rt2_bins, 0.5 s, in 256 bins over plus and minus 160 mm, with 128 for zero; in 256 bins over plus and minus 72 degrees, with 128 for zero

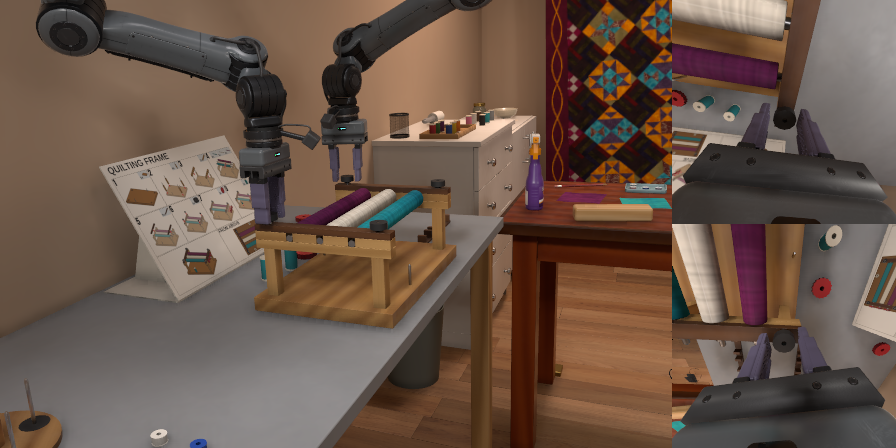R 318 -325 982, 0 0 -100, 71 70 0, 39. L 143 -35 980, 0 1 -100, -50 87 1, 39. Base. Camera -883 490 1262, 81 -53 -26, -56 -83 -6

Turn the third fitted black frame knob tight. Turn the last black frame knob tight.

0 128 128 128 128 128 226 148 128 128 128 127 128 226 149 128 128 128
